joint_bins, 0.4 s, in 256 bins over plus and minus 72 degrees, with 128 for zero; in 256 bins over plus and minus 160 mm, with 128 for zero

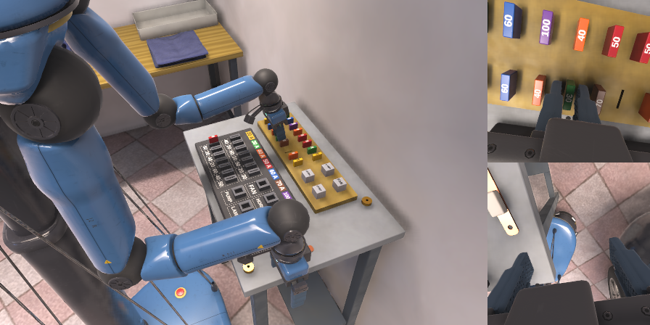R joints 14 -9 117 0 -107 -14, 363 -284 66, 0 0 -100, 0 -100 0, 94. L joints 1 15 83 0 -86 -1, 574 224 40, 21 0 -98, 0 -100 0, 18. Torso joints 790. Base. Camera 188 -635 806, 20 70 -69, 94 -34 -7

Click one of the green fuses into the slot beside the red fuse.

128 128 128 128 128 128 255 128 128 127 128 129 128 1 128 128 128 128
